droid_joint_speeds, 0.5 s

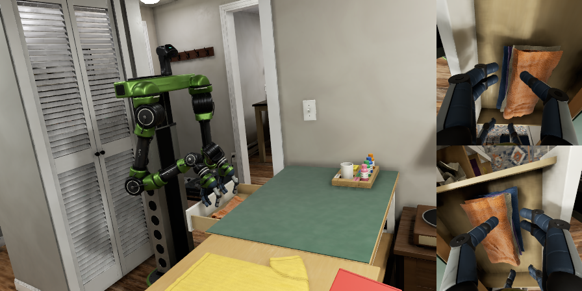R joints -21 -27 142 -18 -76 -154, 333 -155 802, 6 0 -100, -99 11 -6, 36, tips 0 -27 146, 12 26 147, -12 26 147. L joints -51 -12 131 -33 -91 -136, 331 16 804, 5 0 -100, 100 5 5, 36, tips 0 27 145, 12 -26 147, -12 -26 146. Torso joints 516. Base. Camera 1269 -1411 1437, -55 81 -22, 83 54 -12

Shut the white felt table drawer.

[0.05, 0.04, 0.03, 0.04, -0.05, -0.06, 0.71, 0.000, 0.000, 0.000, 0.000, 0.000, 0.000, 0.000, 0.000, 0.000, -0.16, -0.06, 0.10, -0.24, 0.06, 0.07, 0.79, 0.000, -0.012, -0.001, 0.000, 0.013, 0.000, 0.000, 0.010, 0.000, 0.000, 0.000, 0.000, 0.000]
